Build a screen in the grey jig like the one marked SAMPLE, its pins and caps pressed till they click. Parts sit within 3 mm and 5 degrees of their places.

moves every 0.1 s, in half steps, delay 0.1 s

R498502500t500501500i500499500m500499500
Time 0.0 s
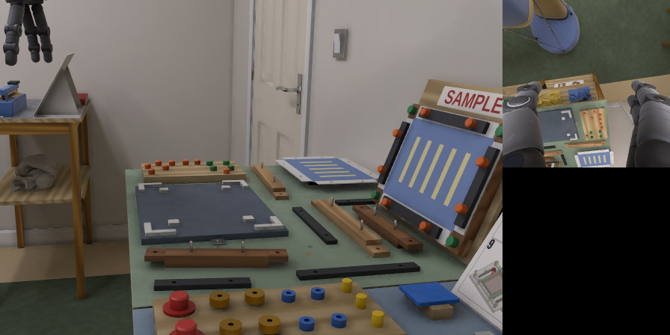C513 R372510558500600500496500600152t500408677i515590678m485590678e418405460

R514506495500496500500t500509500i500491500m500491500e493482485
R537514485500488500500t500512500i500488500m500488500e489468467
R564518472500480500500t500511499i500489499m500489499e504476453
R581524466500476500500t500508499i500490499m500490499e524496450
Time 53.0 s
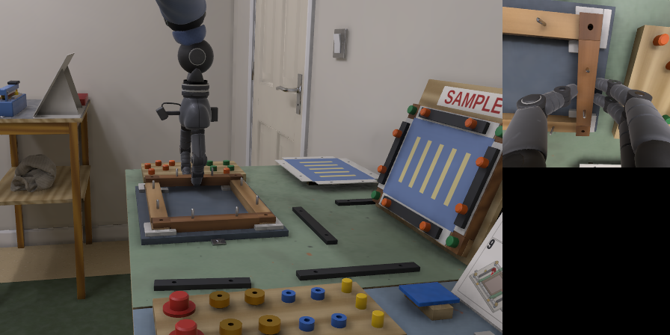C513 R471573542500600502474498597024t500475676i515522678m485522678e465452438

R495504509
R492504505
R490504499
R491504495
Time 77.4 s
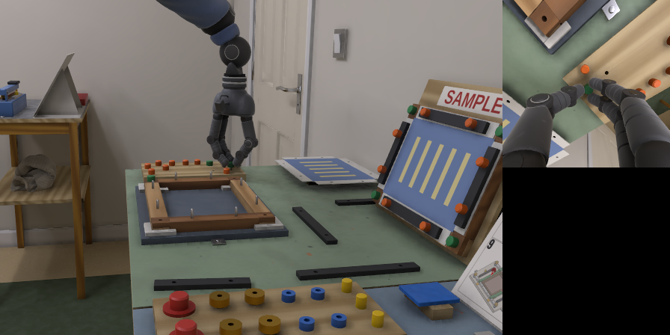C513 R490570578500600500411500546005t500486677i515514678m485513678e427451494

R504462453
R509478419
R511492401e510476413
R511502401e508482415
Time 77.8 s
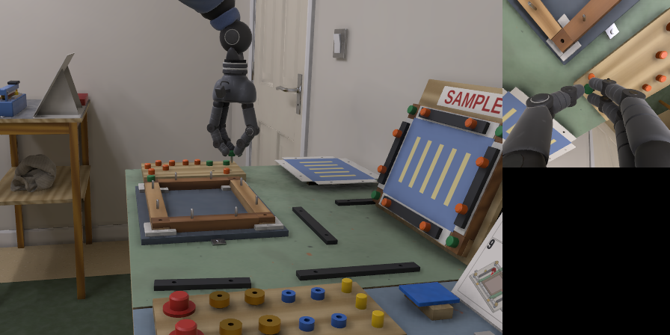C513 R491562569500600500411500546005t500486677i515514678m485513678e427444484

R508510417e508494431
R503514445e506502455
R501512472
hold
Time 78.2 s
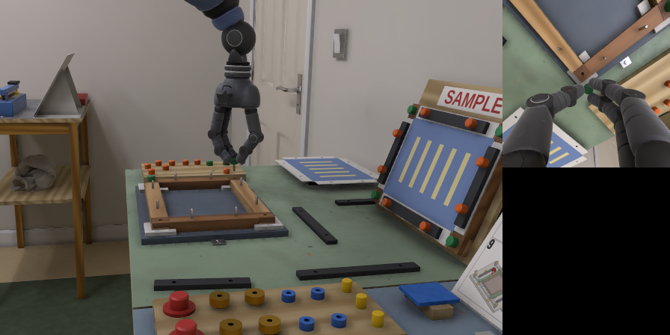C513 R493563552500600500411500546005t500486677i515514678m485513678e429442468

hold
hold
R498500500
hold
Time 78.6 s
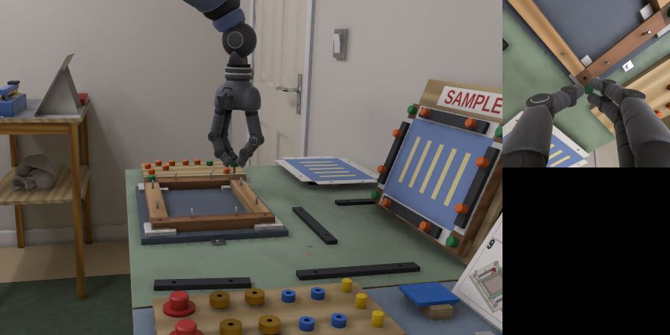C513 R493564550500600500411500546005t500486677i515514678m485513678e429442468

hold
hold
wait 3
R497502488
R498504476
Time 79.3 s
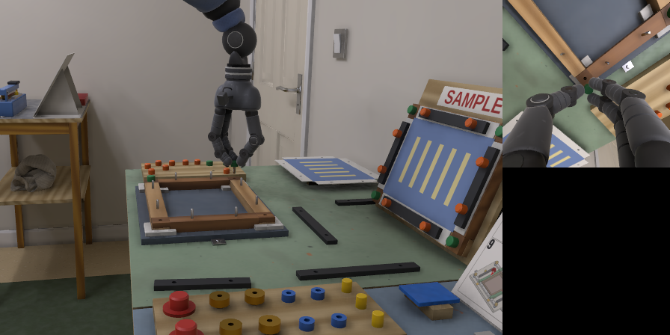C513 R493564550500600500411500546005t500486677i515514678m485513678e429442468

R500506480
R499506494
R498508504
R499510506
